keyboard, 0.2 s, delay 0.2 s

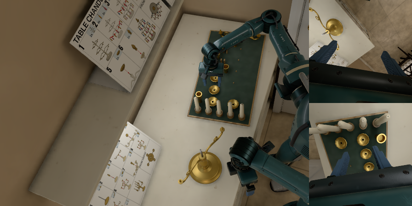R -20 1444 904, -4 98 -18, -98 0 19, 58. L 52 1107 341, 0 100 0, 22 0 -98, 110. Base. Camera 1626, -18 85 49, 98 21 0

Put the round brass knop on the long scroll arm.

R> d8 f19 w49 i2 q4
